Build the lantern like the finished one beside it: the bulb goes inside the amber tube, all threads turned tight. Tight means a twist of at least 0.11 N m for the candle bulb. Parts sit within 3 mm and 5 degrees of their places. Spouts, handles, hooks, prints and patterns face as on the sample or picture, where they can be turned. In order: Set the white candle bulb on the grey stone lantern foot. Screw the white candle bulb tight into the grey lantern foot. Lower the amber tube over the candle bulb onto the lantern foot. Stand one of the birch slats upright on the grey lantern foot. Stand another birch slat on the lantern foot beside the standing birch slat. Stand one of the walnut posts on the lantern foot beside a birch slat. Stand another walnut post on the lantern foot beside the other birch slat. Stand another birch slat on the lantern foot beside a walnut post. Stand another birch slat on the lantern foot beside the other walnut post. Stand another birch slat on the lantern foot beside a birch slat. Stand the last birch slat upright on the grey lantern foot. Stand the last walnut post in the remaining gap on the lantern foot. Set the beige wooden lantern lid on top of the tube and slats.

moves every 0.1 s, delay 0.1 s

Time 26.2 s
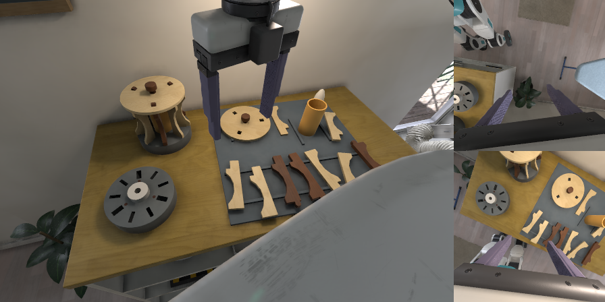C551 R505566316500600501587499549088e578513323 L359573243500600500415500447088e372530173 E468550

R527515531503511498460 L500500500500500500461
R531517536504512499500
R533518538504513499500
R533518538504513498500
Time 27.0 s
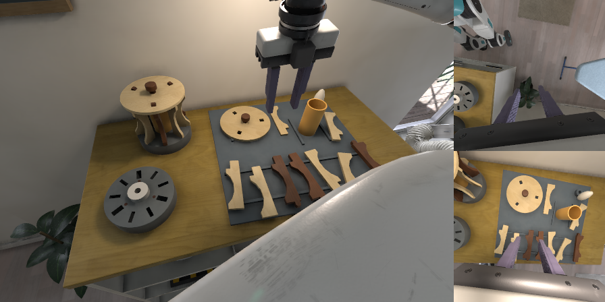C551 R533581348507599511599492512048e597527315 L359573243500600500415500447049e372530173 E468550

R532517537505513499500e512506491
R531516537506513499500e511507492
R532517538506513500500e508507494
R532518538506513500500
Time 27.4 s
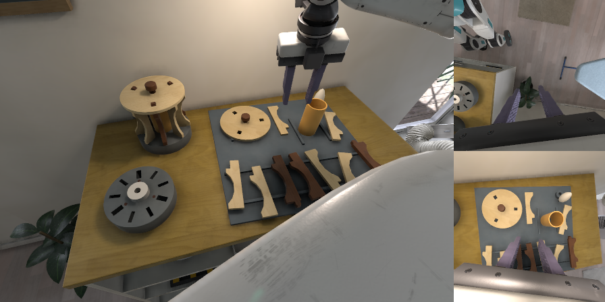C551 R547589364510598516599491491048e602530312 L359573243500600500415500447049e372530173 E468550

R532518538506513500500
R531517538506512500500
R531517538506512500500
R532517538506513501500
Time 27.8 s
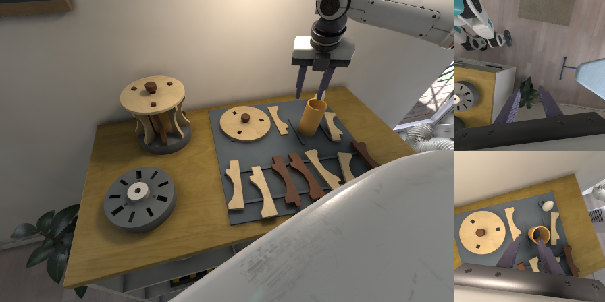C551 R562597381514597521595493471048e603533311 L359573243500600500415500447049e372530173 E468550

R531517538506513501500
R530517537507512501500
R527515534506511501500e492501506
R524513529505510501500e491499507
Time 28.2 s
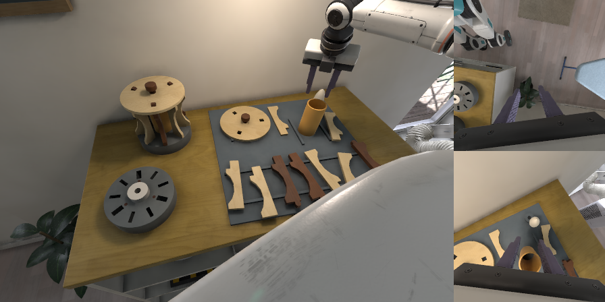C551 R576605397517595526588497453048e600534314 L359573243500600500415500447049e372530173 E468550

R515508522505507501500
R509505513503504501500
R503502506
R500500502501500500500
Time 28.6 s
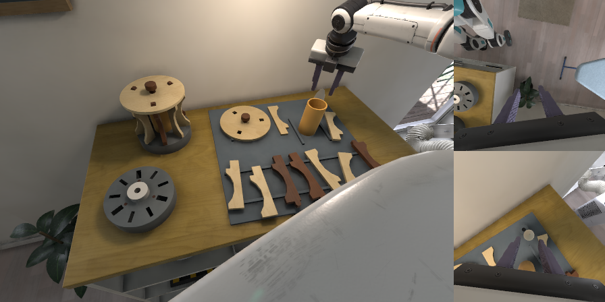C551 R581607403518594528585500447048e598534315 L359573243500600500415500447049e372530173 E468550

R499500501
hold
hold
R500502501
R501506503
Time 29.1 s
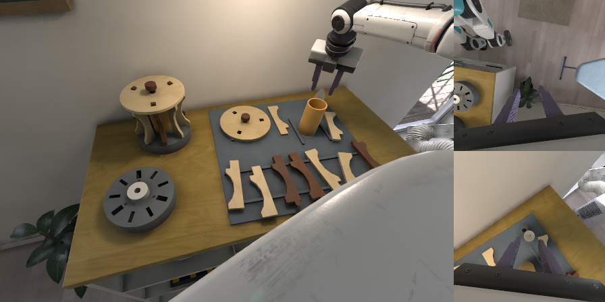C551 R581607403518594529585500447048e598534315 L359573243500600500415500447049e372530173 E468550

R502511504
R503517506
R504521507
R504524507
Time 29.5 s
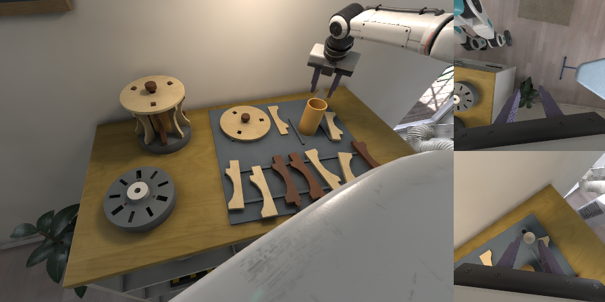C551 R582613406518594529585500447048e595536318 L359573243500600500415500447049e372530174 E468550

R505523507
R503519506
R502513504
R501507503
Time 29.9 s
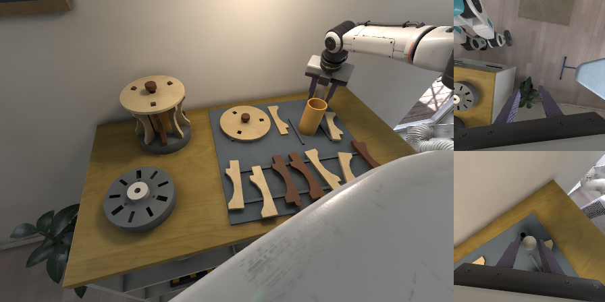C551 R584623408518594529585500447048e592539320 L359573243500600500415500447049e372530173 E468550

R501503501
hold
hold
R500500500500500500497
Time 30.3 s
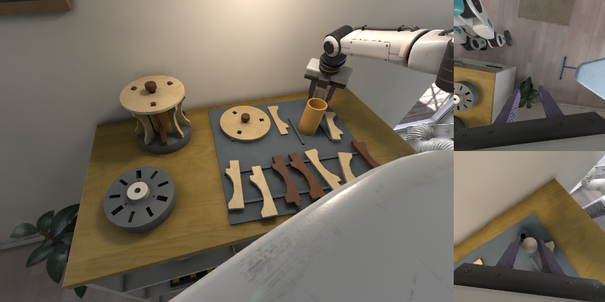C551 R584624409518594529585500447048e591539320 L359573243500600500415500447049e372530173 E468550

R500500500500500500496
hold
hold
R500500500500500500497
hold
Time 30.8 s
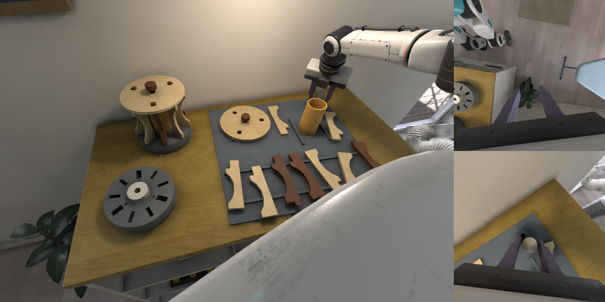C551 R584624409518594529585500447041e591539320 L359573243500600500415500447049e372530174 E468550

R500500500500500500497
hold
R500500500500500500497
hold
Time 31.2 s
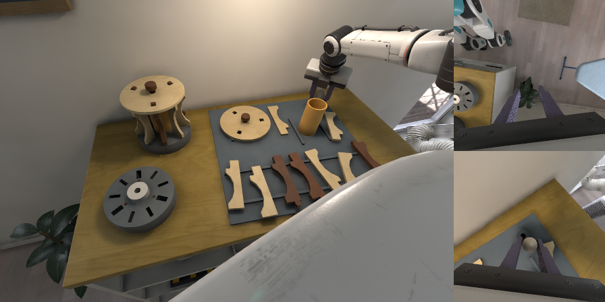C551 R584624409518594529585500447036e591539320 L359573243500600500415500447049e372530174 E468550

R500500500500500500497
hold
R500499500 L500500500500498500500
R500494500 L500500500500487500500
R500487500 L500500500500473500500
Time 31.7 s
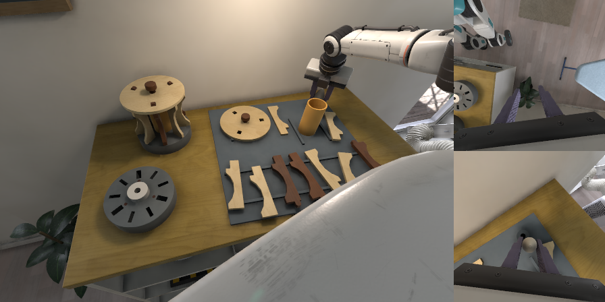C551 R584623409518594529585500447035e591539320 L359573243500600500420500440049e372530173 E468550

R500475500 L500500500500461500500
R499464499 L500500500500452500500e500498500
R494457496 L500500500500449500500
R487457492 L500500500500450500500
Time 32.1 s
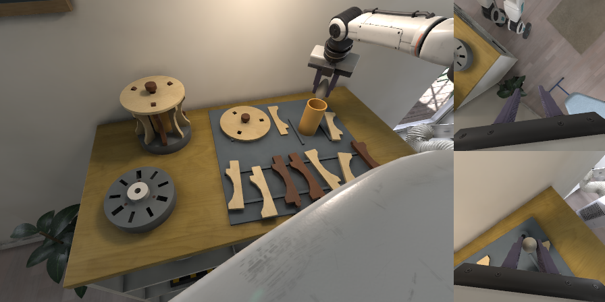C551 R583609408518594529585500447035e594535318 L359573244500600500476500403049e372530174 E468550

R478466485 L500501500500457500500
R468478479 L500500500501466500500
R462490474e502493498 L500500500501481500500
R458498471 Le501497498
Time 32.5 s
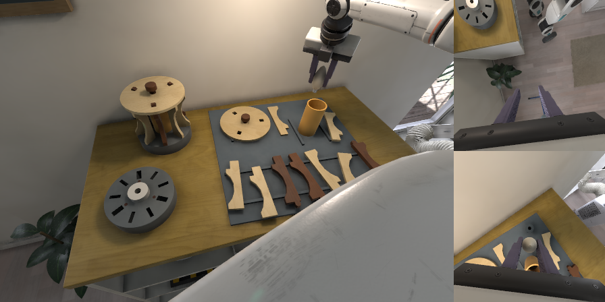C551 R570598400518594530585500447035e597532316 L359573243500600500526500403049e372530173 E468550

R456503470
R456504471 L500499500500500500500
R456504471
R455504471
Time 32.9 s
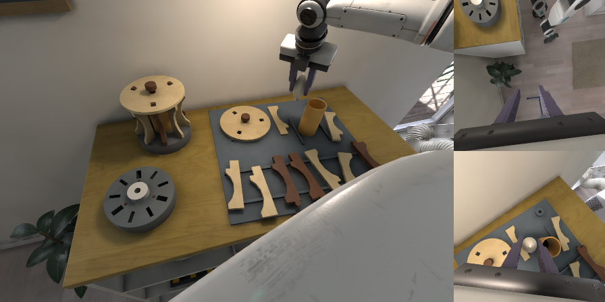C551 R550599386518594530585500447035e595531318 L359573243500600500526500404049e373529173 E468550

R456504470e484496510
R456504470e481494511
R456503471e477493512
R456503471
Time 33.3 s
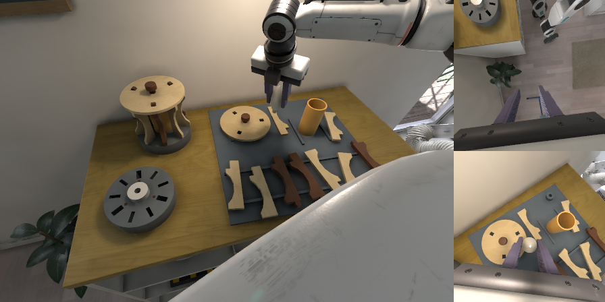C551 R530601373518594529585500447035e586529323 L359573243500600500526500403049e373529173 E468550

R457503471
R456504470
R456504470
R456503471e462496510
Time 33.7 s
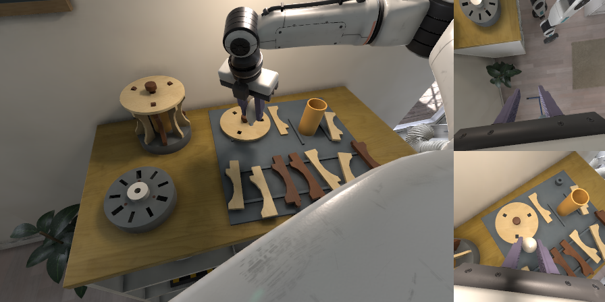C551 R511602360518594529585500447035e572528328 L359573243500600500526500403049e373529173 E468550

R456503471e460495508
R456503471e458497506
R457504471
R457504471
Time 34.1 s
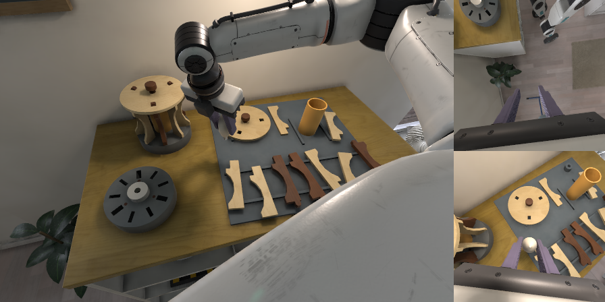C551 R492603347519594529585500447035e553527331 L359573243500600500526500403049e373529173 E468550

R456503471
R456503470
R456503470e454502492
R456503471e453500488
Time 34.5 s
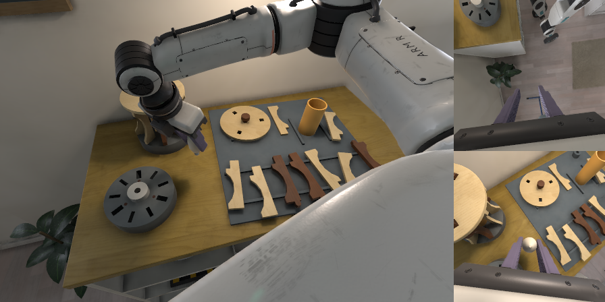C551 R472605334519594529585500447035e532528329 L359573243500600500526500403049e373529173 E468550

R456503471
R457504471
R457503471
R458503472
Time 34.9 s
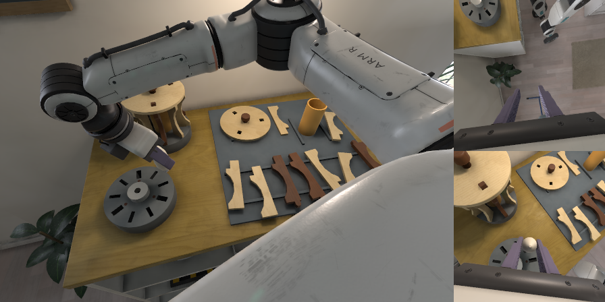C551 R452606321519594529585499447035e511531321 L359573243500600500526500403049e373529173 E468550

R465504477e467504478
R474504483e476502482
R485506490
R493508496
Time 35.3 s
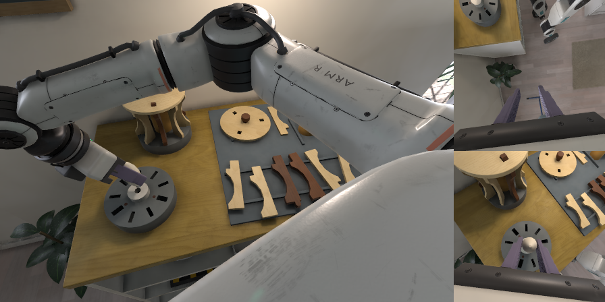C551 R441609313519594529585499447035e500533313 L359573243500600500526500403049e373529173 E468550

R497505499
hold
R500500500
hold
